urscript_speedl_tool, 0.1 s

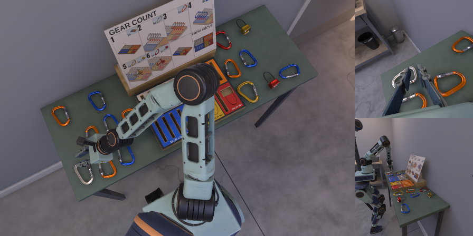R -381 1081 193, -68 72 -12, -19 -1 98, 24. Base. Camera 1143, 0 95 32, 100 0 0

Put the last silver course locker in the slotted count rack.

speedl(in_tool([0.000, 0.000, 0.000, 0.00, 0.00, 0.00]), a=5)
rq_move(211)
set_base([0.000, 0.000, 0.00])
